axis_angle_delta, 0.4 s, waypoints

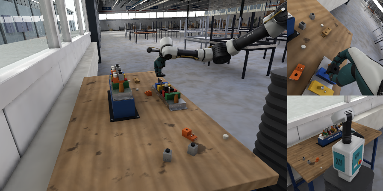R 384 -701 1016, 0 0 -100, -14 -99 0, 22, tips 15 28 124, 23 66 125, 6 66 125, -10 43 56, -22 42 51. Base. Camera 911 346 1327, -34 -86 -37, -92 38 -4

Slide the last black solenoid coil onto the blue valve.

position: -0.1 0.1 -1.2; rotation: -0.12 -0.49 0.86 1.3; gripper: 0.7; thumb: 0.2 2.4 -0.8; index: -0.2 -1.4 -0.4; middle: 0.0 -1.1 -0.4; ring: 0.0 -0.1 0.0; little: 0.0 0.0 0.0
base: 0.0 0.0 0.0
